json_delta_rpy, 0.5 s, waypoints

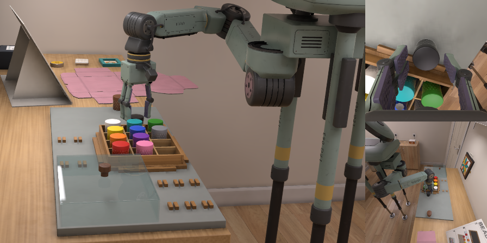R 545 -167 72, 0 0 -100, -94 -34 0, 56. Base. Camera 816 1448 576, -23 -92 -30, -97 22 6

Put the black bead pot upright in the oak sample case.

{"arm": {"position": {"x": -0.1, "y": -0.3, "z": -6.8}, "rotation": {"roll": 0.0, "pitch": -0.1, "yaw": 0.0}, "grip": 0.13}}
